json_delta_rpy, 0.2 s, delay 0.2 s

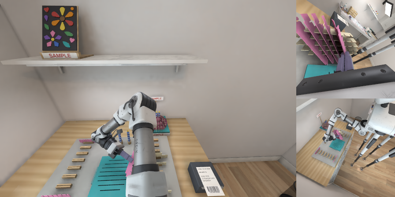R 559 77 118, -45 -83 -34, -63 3 78, 1. Base. Camera 261 -3 652, 87 -3 -49, -4 -100 0

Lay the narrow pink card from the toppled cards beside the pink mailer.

{"arm": {"position": {"x": -0.8, "y": 0.4, "z": 0.6}, "grip": 0.00}}
